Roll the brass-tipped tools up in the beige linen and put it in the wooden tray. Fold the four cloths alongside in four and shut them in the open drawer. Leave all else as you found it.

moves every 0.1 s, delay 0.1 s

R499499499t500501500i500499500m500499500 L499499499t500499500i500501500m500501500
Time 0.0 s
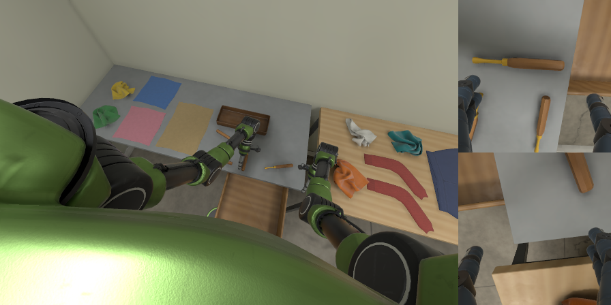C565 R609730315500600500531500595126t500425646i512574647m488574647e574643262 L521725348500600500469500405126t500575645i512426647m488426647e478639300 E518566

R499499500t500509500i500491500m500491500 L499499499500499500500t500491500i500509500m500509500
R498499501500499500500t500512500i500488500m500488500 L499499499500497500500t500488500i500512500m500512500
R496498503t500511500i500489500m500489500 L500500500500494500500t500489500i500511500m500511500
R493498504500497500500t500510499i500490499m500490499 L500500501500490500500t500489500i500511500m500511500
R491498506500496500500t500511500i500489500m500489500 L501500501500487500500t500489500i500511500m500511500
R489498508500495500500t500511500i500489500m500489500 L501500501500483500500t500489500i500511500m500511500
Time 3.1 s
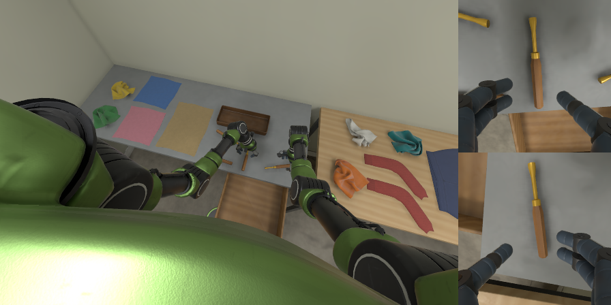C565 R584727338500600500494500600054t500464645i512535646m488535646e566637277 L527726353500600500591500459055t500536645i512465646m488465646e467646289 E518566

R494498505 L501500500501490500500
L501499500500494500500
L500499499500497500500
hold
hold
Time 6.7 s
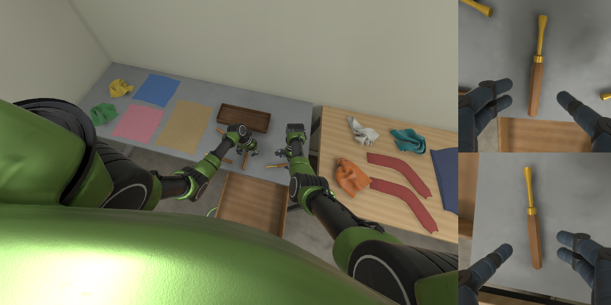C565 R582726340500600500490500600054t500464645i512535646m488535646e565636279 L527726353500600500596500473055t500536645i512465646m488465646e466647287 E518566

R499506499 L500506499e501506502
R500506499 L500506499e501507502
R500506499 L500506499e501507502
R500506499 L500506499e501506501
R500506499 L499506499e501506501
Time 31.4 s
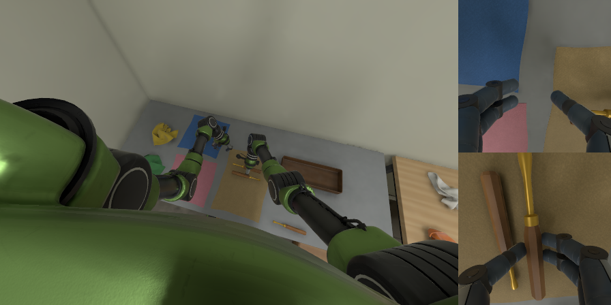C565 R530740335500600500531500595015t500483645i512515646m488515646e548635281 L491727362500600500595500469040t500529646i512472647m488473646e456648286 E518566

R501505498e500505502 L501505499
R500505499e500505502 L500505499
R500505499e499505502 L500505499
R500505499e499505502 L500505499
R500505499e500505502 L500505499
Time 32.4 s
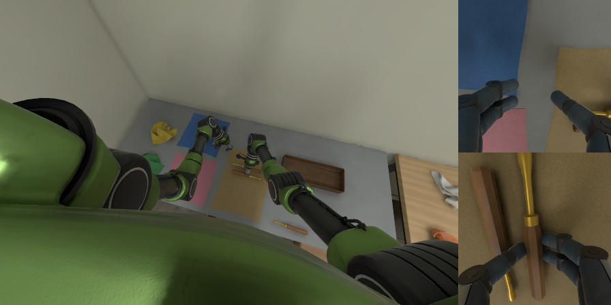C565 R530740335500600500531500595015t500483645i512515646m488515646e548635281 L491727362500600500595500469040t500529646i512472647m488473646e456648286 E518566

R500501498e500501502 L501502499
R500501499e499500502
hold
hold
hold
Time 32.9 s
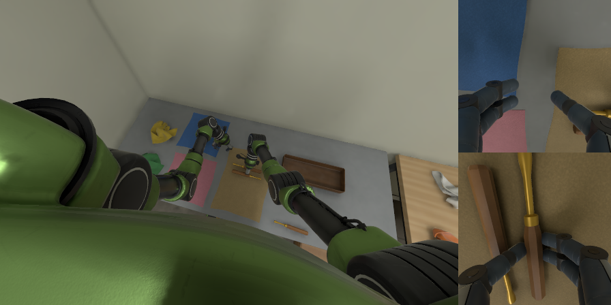C565 R530740335500600500531500595015t500483645i512515646m488515646e548635281 L491727362500600500595500469040t500529646i512472647m488473646e456648286 E518566

Ri500489496m500489496
Rt500507497i500495498m500495498
Rt500499500i500501500m500501500
Rt500498500i500501500m500501500
Rt500497500i500502500m500502500
Rt500497500i500503500m500503500
Rt500497500i500504500m500504500
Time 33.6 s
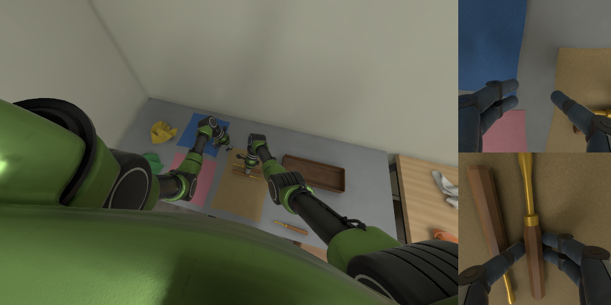C565 R530740335500600500531500595020t500480645i512518646m488517646e548635281 L491727362500600500595500469040t500529646i512472647m488473646e456648286 E518566

hold
hold
Rt500499500
Ri500501500m500501500
hold
hold
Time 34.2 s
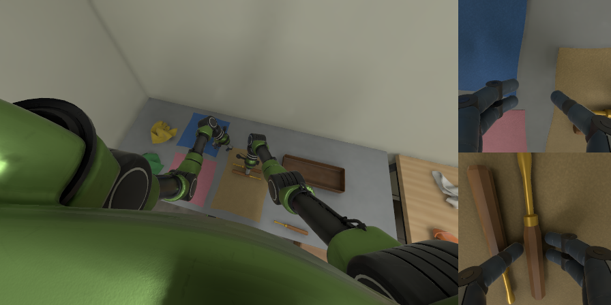C565 R530740335500600500531500595027t500477645i512521646m488521646e548635281 L491727362500600500595500469040t500529646i512472647m488473646e456648286 E518566

R500496498
R501491498501500499500
R501483498502501499500
R503476496503501499500
R509475490505503498500
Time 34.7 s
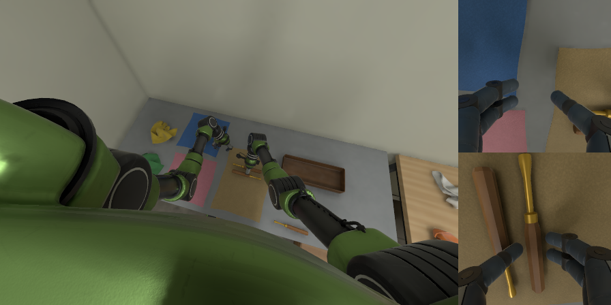C565 R531736335501600501531499595027t500477645i512522646m488522646e548637277 L491727362500600500595500469040t500529646i512472647m488473646e456648286 E518566

R517478482506504498500
R525484475506505498500
R530489472505505498500
R532494471504505498500
R533496471503504498500
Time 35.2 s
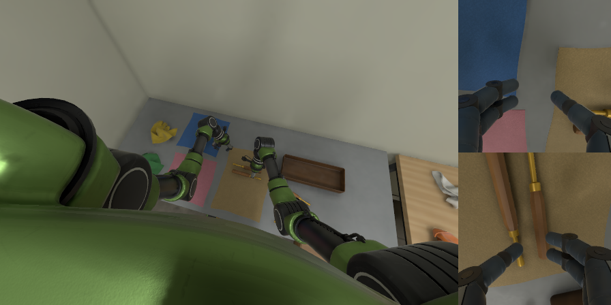C565 R539729327503600509536491593027t500477645i512522646m488522646e553646258 L491727362500600500595500469040t500529646i512472647m488473646e456648286 E518566

R533497472503504498500
R533497472503504498500
R534498473503504498500
R534498473503504498500
R535499474503504499500
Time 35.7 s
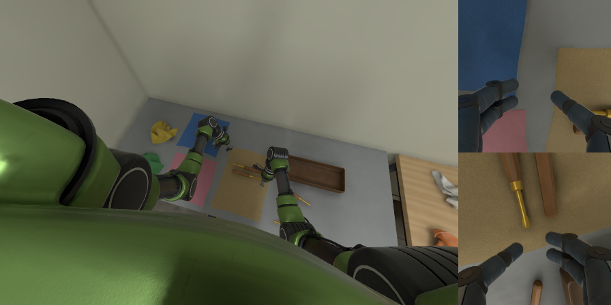C565 R553728316506599513541486590027t500477645i512522646m488522646e556650242 L491727362500600500595500469040t500529646i512472647m488473646e456648286 E518566

R536499475503504499500
R536500477502504499500
R537500478501504499500
R537501479500505499500
R537501479499505499500
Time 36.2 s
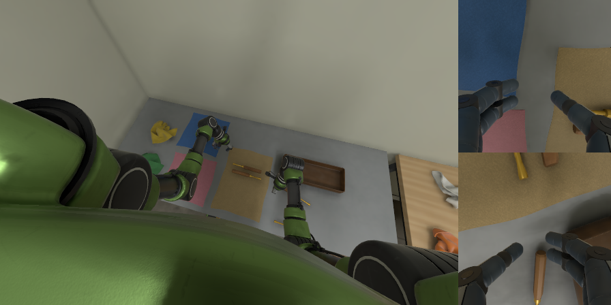C565 R568728306508598515546483587027t500477645i512522646m488522646e557651231 L491727362500600500595500469040t500529646i512472647m488473646e456648287 E518566

R537502480499505500500
R538502480499505500500
R538503481499505500500
R538503481499504499500
R535503483499504499500
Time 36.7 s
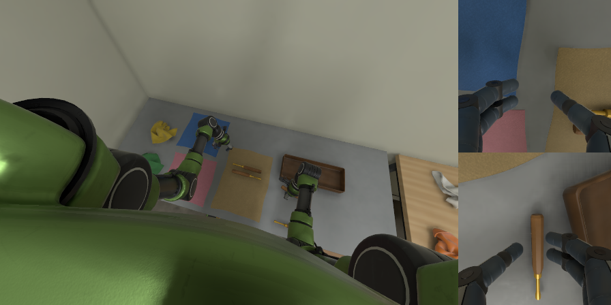C565 R586729298508599514553484583027t500477645i512522646m488522646e555651228 L491727362500600500595500469040t500529646i512472647m488473646e456648287 E518566

R531503485500504499500
R524503489500503500500
R517502493
hold
hold
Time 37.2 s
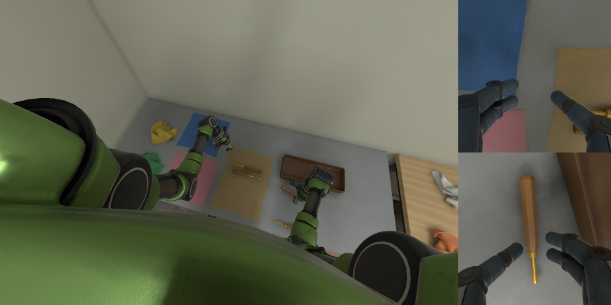C565 R595730293509599513556484581027t500477645i512522646m488522646e556651229 L491727362500600500595500469040t500529646i512472647m488473646e456648287 E518566

R501499499
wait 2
R499501499t500493500i500507500m500507500
R499502499499500500500
R499505500498500501500m500506500
R499508500497501502500
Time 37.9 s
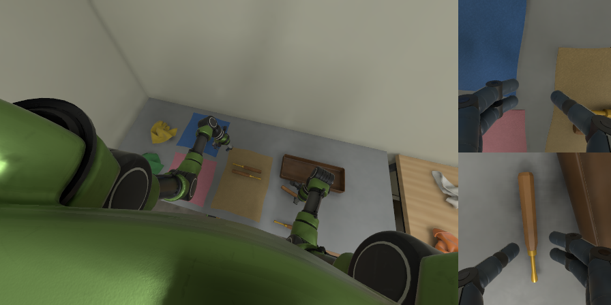C565 R596731293509599512556485581039t500471646i512527647m488527646e556651230 L491727362500600500595500469040t500529646i512472647m488473646e456648287 E518566

R499511500496501503500
R499512500495500503500
R499513501495500503500
R499513501495500503500
R499513501496500503500
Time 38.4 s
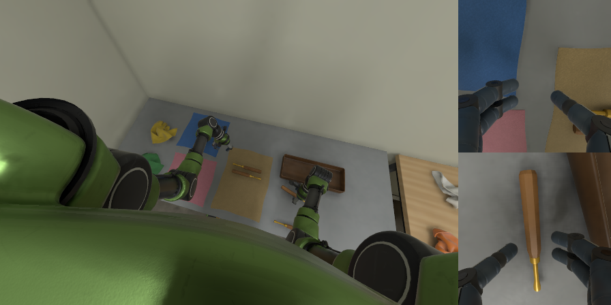C565 R595736294505600506557492582041t500470646i512529647m488529646e559651234 L491727362500600500595500469040t500529646i512472647m488473646e456648287 E518566

R499511500496500503500
R499508500
R499505500498500501500
hold
hold
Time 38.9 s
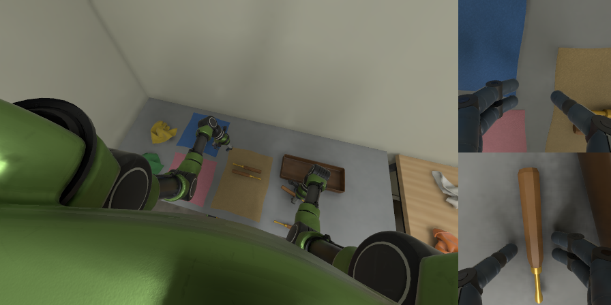C565 R595740294502600501557498582041t500470646i512529647m488529646e562650239 L491727362500600500595500469040t500529646i512472647m488473646e456648286 E518566

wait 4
R499500500
hold
hold
hold
Rt500504500i500496500m500496500
Rt500505500i500495500m500495500
Rt500505500i500495500
Rt500505500i500495500m500495500
